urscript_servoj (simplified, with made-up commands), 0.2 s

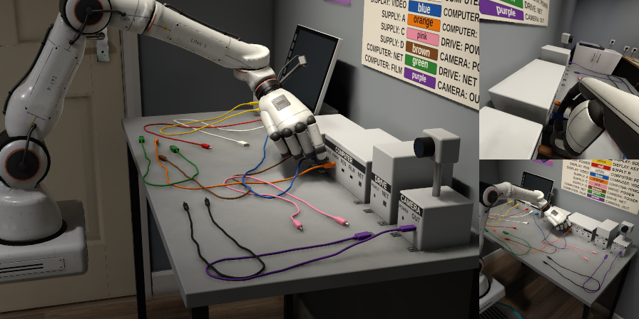R joints -7 22 94 -73 71 115, 729 -88 832, 42 -9 -90, -5 -100 7, 4, tips 23 48 154, 26 84 157, 9 64 89, -15 62 79, -32 60 72. Torso joints 290. Base. Camera 186 -1503 1327, 23 92 -31, 97 -24 -1
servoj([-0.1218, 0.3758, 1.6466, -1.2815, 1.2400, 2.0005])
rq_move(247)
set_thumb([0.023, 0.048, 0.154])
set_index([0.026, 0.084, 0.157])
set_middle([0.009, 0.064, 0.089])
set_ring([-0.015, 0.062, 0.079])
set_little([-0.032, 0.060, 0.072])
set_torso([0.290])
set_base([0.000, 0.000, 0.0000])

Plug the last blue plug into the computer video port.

servoj([-0.1218, 0.3781, 1.6430, -1.2805, 1.2387, 1.9991])
rq_move(255)
set_thumb([0.027, 0.068, 0.144])
set_index([0.030, 0.064, 0.145])
set_little([-0.031, 0.060, 0.071])
set_base([0.000, 0.000, 0.0002])
